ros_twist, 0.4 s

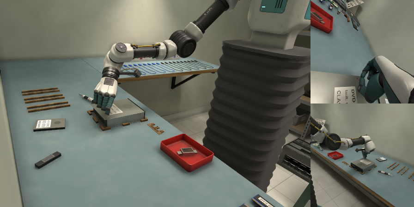R 578 -291 849, 26 12 -96, 60 76 26, 0, tips 17 38 106, 19 53 108, 7 43 68, -10 40 60, -20 38 54. Base. Camera 982 329 1226, -67 -63 -40, -71 69 9

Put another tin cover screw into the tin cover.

twist: {linear: {x: 0.001, y: 0.011, z: -0.008}, angular: {x: 0.00, y: 0.00, z: 0.00}}
gripper: {position: 0.000}
thumb: {thumb_x: 0.000, thumb_y: 0.000, thumb_z: 0.000}
index: {index_x: 0.000, index_y: 0.000, index_z: 0.000}
middle: {middle_x: 0.000, middle_y: 0.000, middle_z: 0.000}
ring: {ring_x: 0.000, ring_y: 0.000, ring_z: 0.000}
little: {little_x: 0.000, little_y: 0.000, little_z: 0.000}
cmd_vel: {linear: {x: 0.000, y: 0.000}, angular: {z: 0.000}}
